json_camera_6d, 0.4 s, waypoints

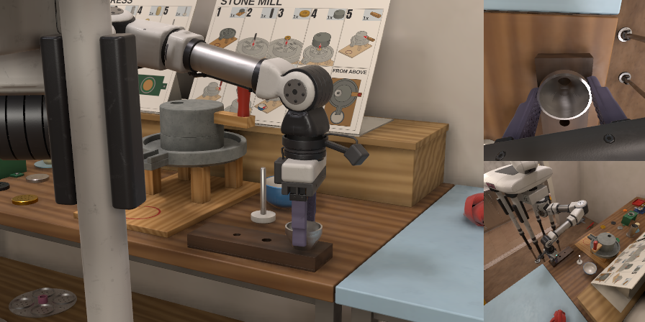R 97 109 1148, 1 97 24, -29 23 -93, 56. Camera 435, -1 -97 -24
{"arm": {"position": [0.097, 0.109, 1.148], "rotation": [0.958, 0.062, -0.279, -0.285, 0.234, -0.929], "gripper": 0.056}}

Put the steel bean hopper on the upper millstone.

{"arm": {"position": [0.095, 0.078, 1.141], "rotation": [0.958, 0.062, -0.279, -0.285, 0.234, -0.929], "gripper": 0.046}}
